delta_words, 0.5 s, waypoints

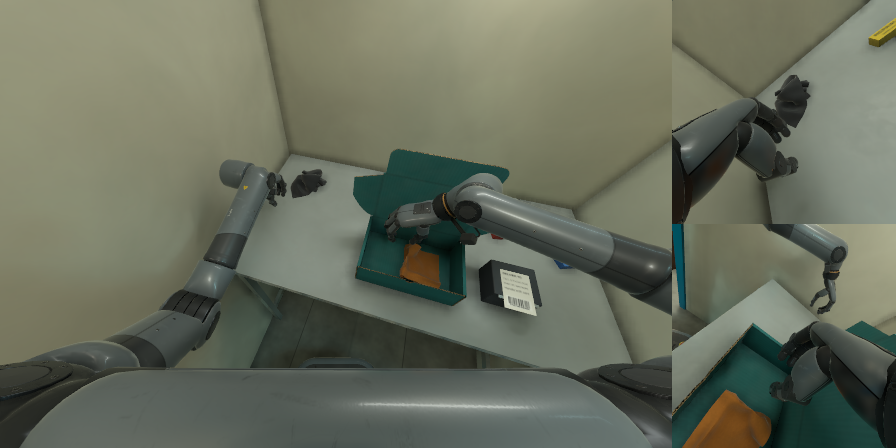R 186 527 329, 0 100 0, -95 0 30, 36, tips 17 21 123, 26 73 124, 6 73 125, -15 73 121. L -208 594 541, 1 100 0, -29 0 -96, 33, tips 17 -22 123, 26 -72 124, 6 -72 124, -15 -72 121. Base. Head 0 54. Camera 684, 0 81 58, 100 0 0

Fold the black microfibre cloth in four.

R right 0 open 1t500500500i500499500m500500500r500500500 L right 24 down 12 away 61 tipaway 0 open 1t500500500i500500500m500500500r500499500 B500500500
